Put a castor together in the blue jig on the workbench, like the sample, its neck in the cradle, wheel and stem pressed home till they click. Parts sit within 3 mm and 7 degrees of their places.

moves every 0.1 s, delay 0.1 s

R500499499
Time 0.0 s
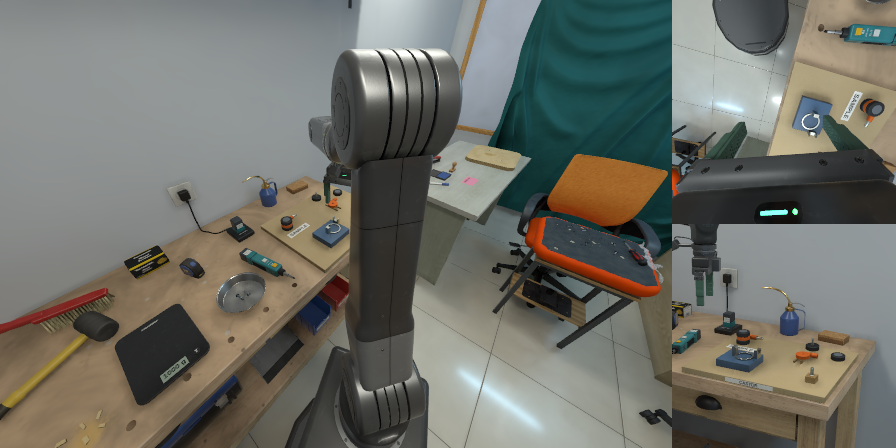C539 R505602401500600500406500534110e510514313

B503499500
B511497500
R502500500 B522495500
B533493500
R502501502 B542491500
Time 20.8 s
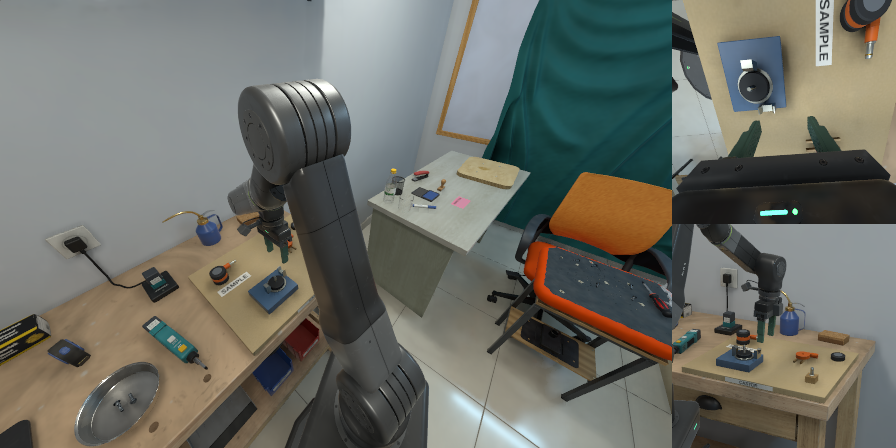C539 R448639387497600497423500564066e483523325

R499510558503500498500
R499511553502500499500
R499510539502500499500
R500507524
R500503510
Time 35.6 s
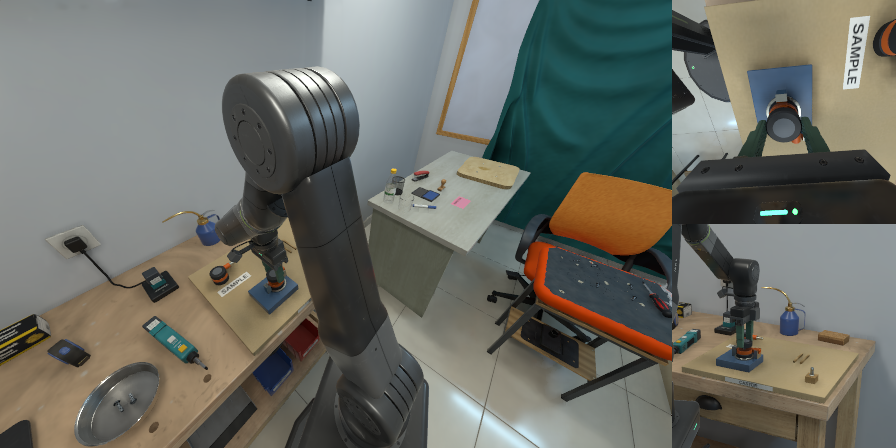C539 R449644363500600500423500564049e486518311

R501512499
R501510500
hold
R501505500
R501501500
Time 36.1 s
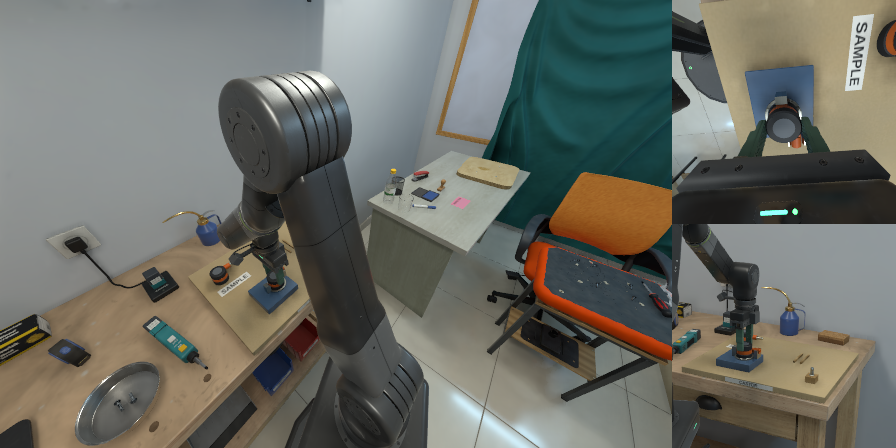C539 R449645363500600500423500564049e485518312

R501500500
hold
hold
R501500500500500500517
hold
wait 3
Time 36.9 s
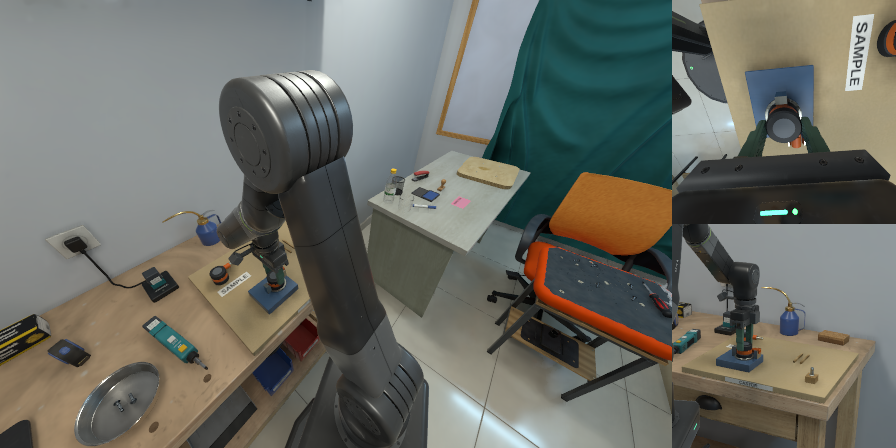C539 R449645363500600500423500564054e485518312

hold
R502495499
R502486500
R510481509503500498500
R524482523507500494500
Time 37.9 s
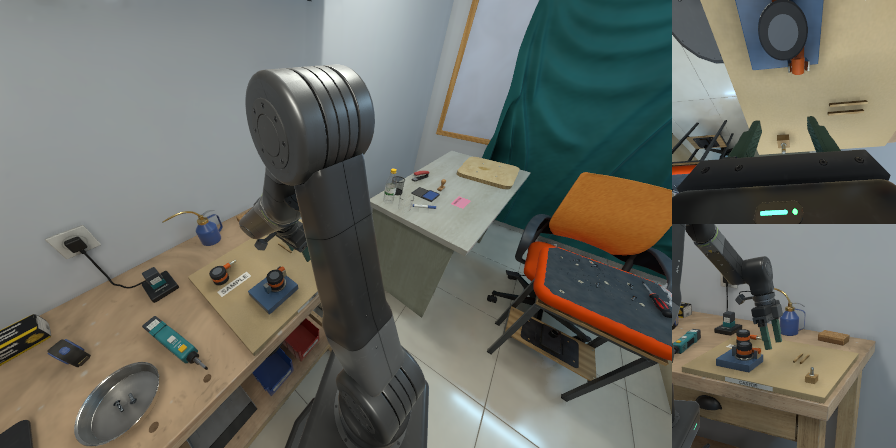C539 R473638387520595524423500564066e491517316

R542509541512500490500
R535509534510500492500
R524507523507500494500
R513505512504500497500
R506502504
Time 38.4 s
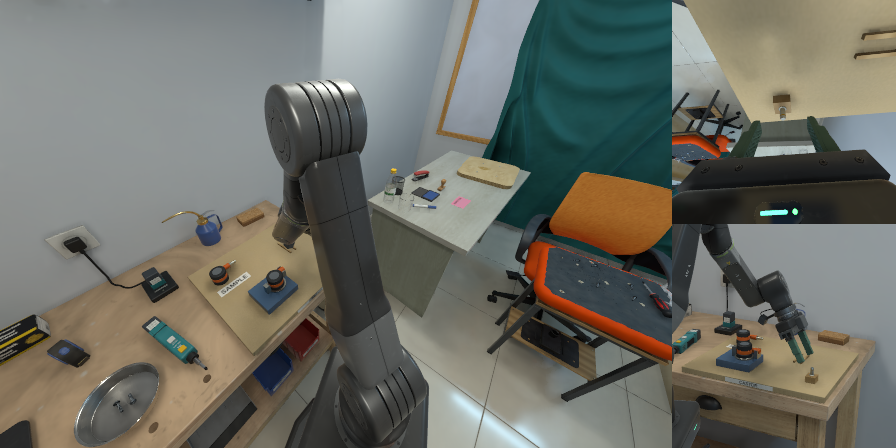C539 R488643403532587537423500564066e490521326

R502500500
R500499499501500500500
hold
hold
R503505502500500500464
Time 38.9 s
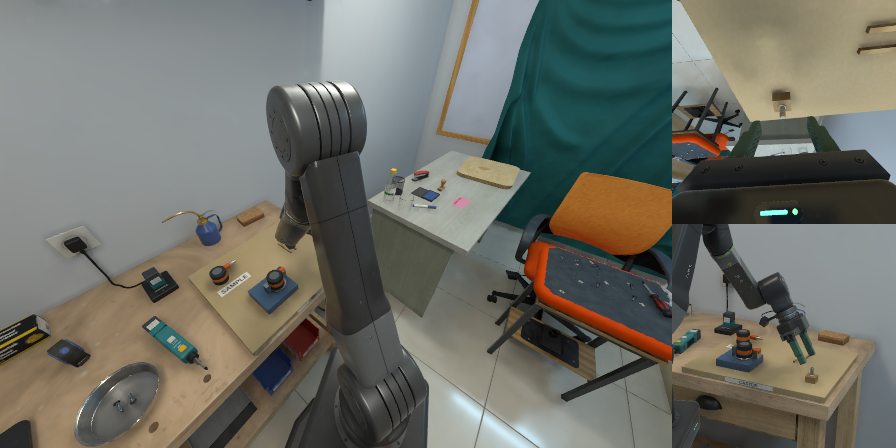C539 R488643403532587538423500564066e491521327

R506511504
R508517507
R509519508
R507516506
R505510503
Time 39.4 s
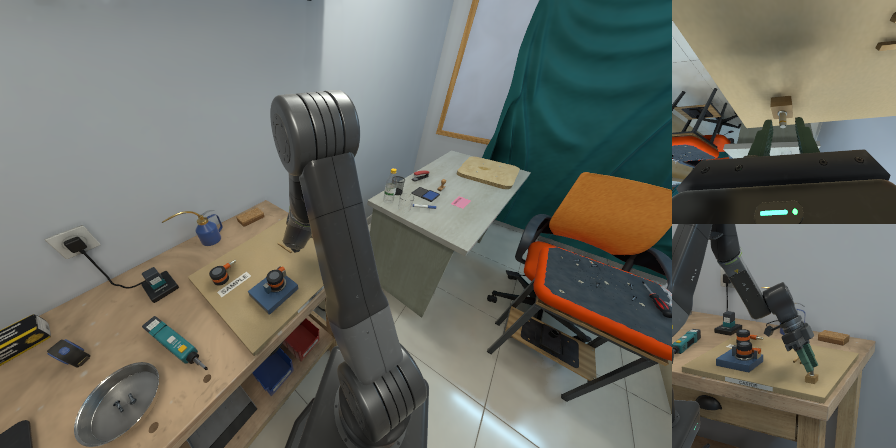C539 R492651407532587538423500564030e489526335

R503504501
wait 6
R501499499500500500470
hold
hold
hold
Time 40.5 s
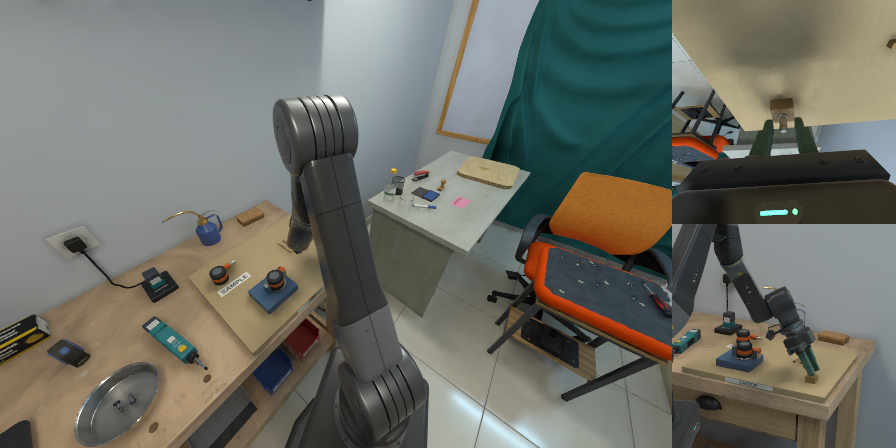C539 R492652407532587538423500564011e489526336

hold
hold
R500496499
R500488499
R498479498498500502500
R494472494493500507500
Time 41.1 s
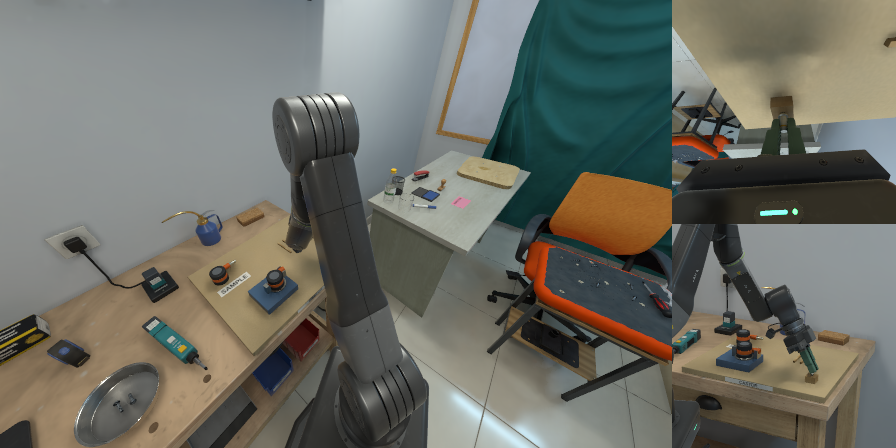C539 R492649407532587538423500564009e490524332

R488476489487500511500
R484488486482500514500
R481498486480500516500
R480502486479500518500
R481502485479500518500
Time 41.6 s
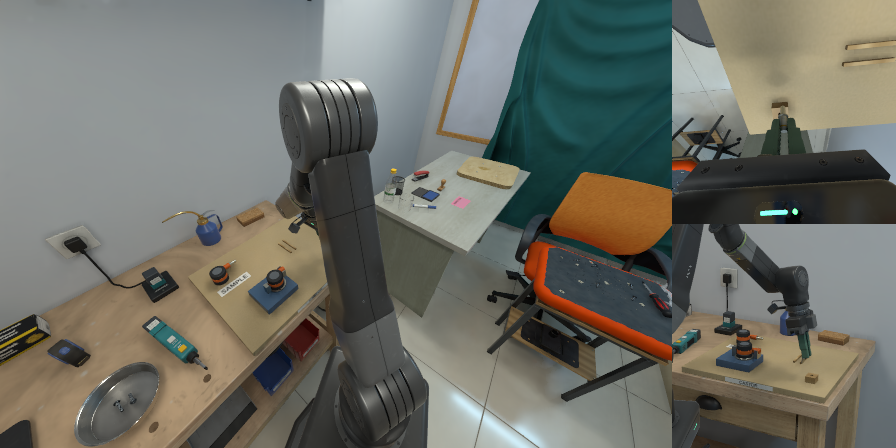C539 R484642401509599511423500564009e495522329

R481502485479500517500
R481502485479500517500
R482502485480500517500
R482502485480500517500
R482502485479500517500
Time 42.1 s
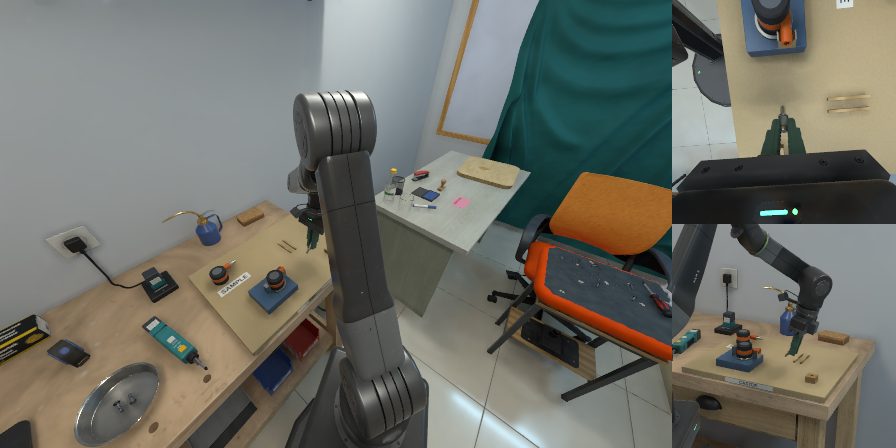C539 R473643393477594473423500564009e496527341

R483503485479501517500
R483505484479501517500
R484507483480500517500
R484510483481500516500
R487511486484500513500
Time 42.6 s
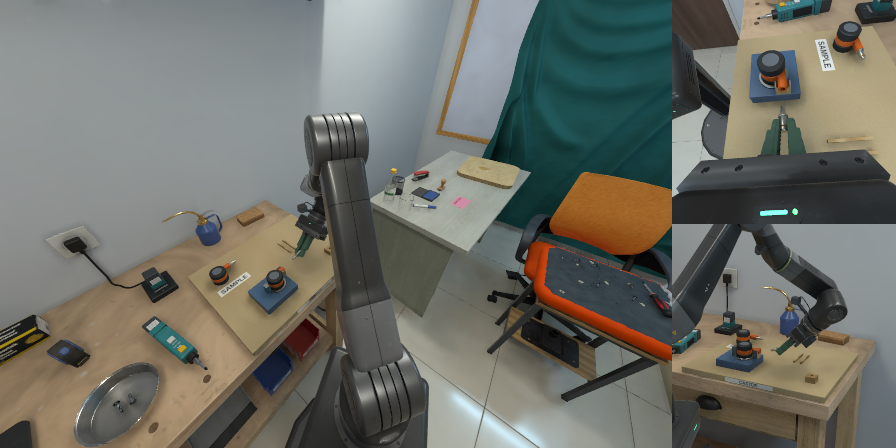C540 R462646385451565442423499564009e496540357

R492510490489500509500
R496506493494500505500
hold
hold
hold
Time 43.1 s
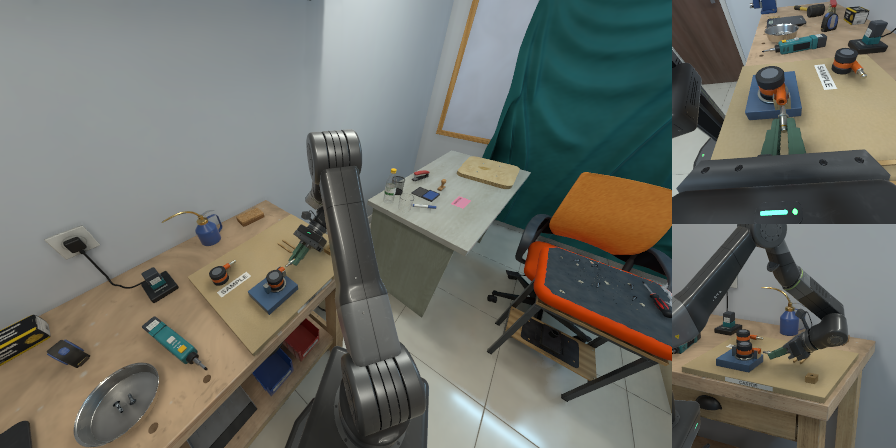C540 R459649381444550433423500564009e495546363

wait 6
R500499498
hold
R501499498
hold
hold
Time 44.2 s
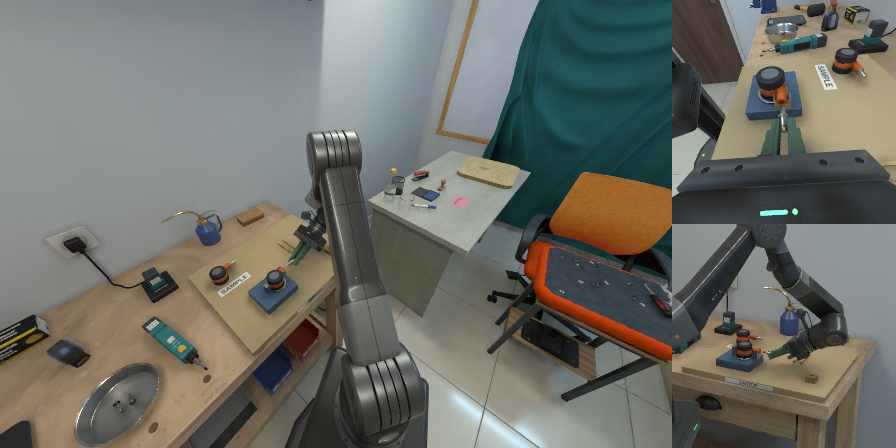C540 R459649381444550433423500564009e495546362

R499499496
R497499494
R495499492
R494499490
R493499489
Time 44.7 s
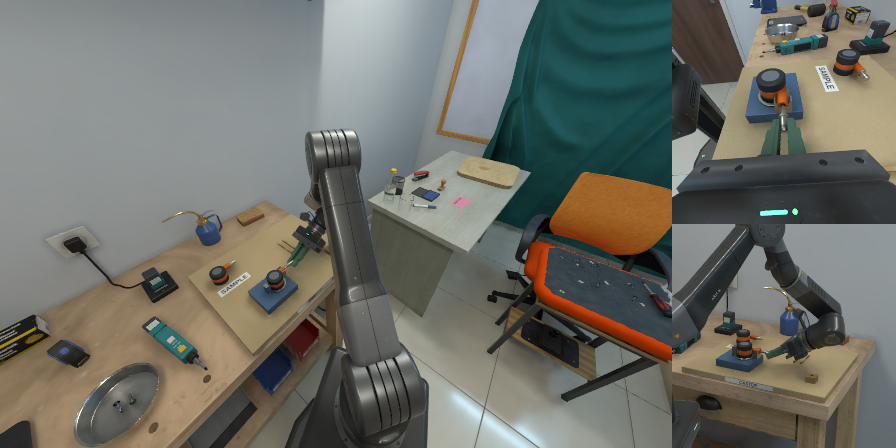C540 R457649379444550433423500564009e495545362

R493499489
R494499491
R496499493
hold
hold
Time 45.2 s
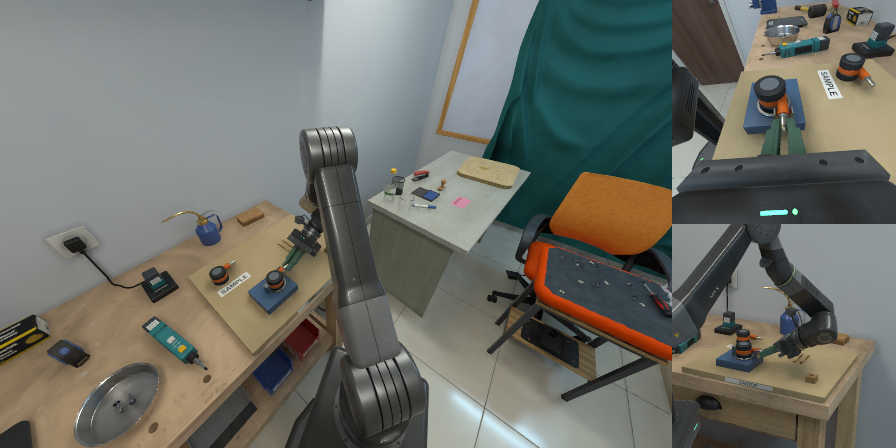C540 R454649375444550434423500564009e493543359

R500500498
R502500500
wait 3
R501499499500500500521
hold
hold
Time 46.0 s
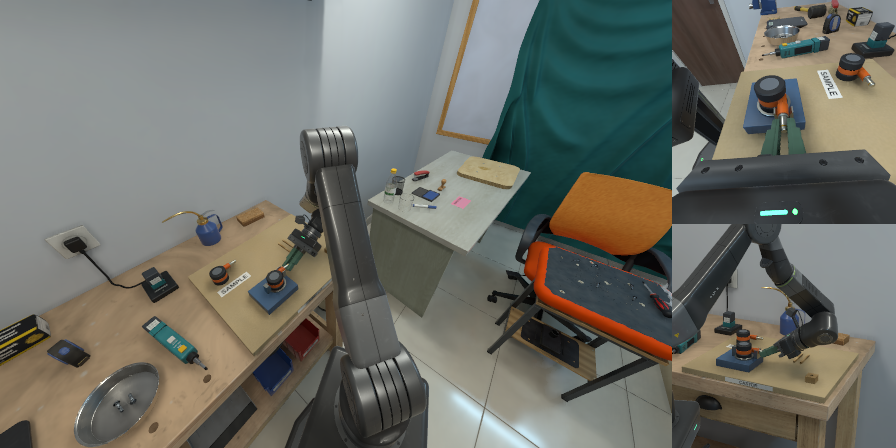C540 R454649376444550434423500564009e493544360

hold
hold
hold
R504497503
R509492509
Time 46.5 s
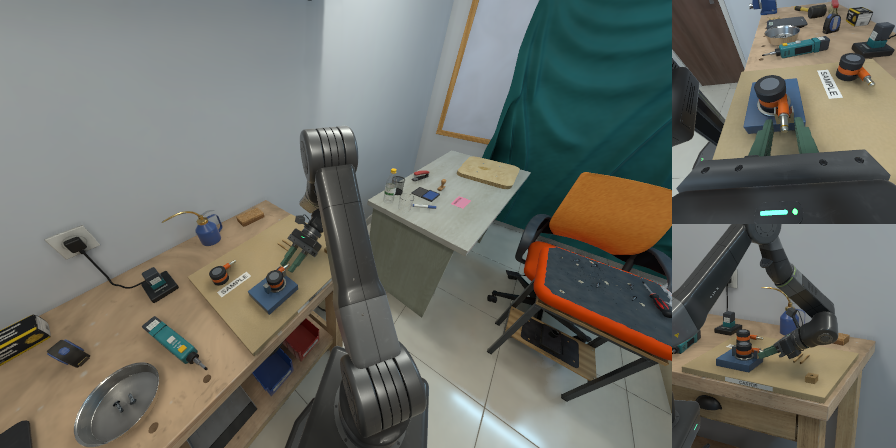C539 R455649376444550433423500564030e493544360

R515480516503500498500
R519465520507500494500
R517461518509500493500
R511469511508500494500
R506481506506500495500
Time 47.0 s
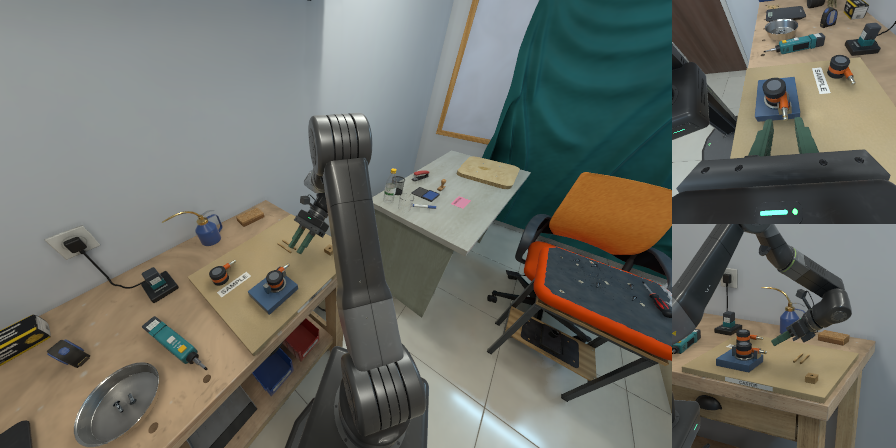C539 R463634386449562440423500564030e499534351

hold
hold
hold
hold
hold
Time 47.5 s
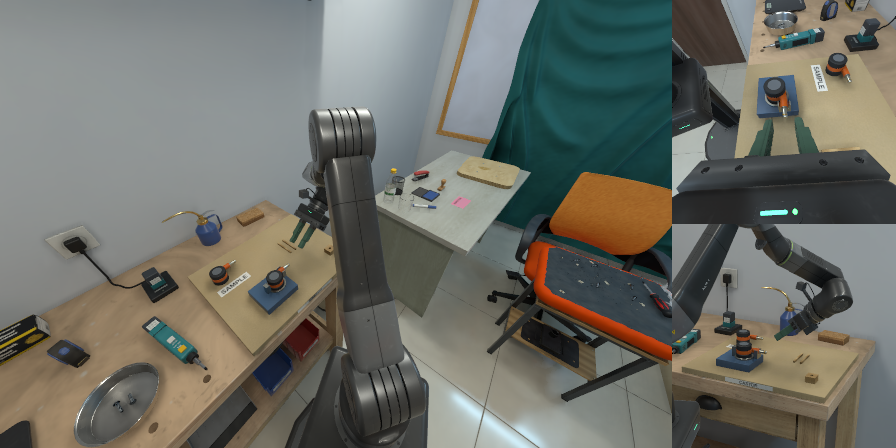C540 R463632386451564441423500564030e499533349

hold
hold
hold
hold
hold
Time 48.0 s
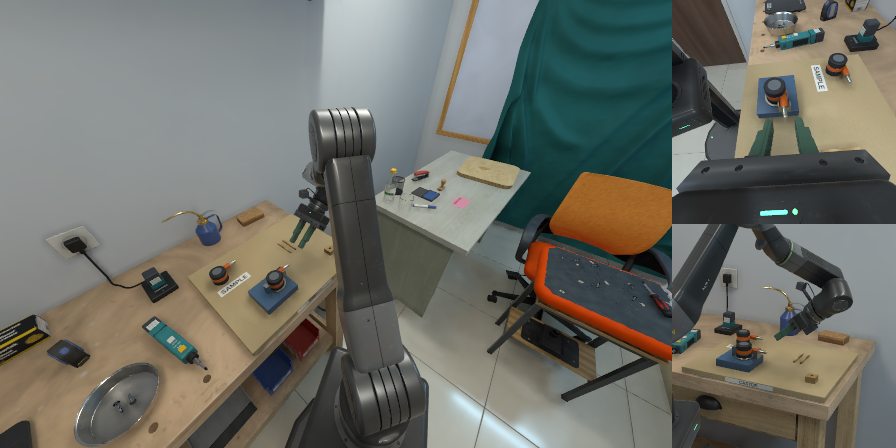C540 R463632386451564441423500564030e499533349

done
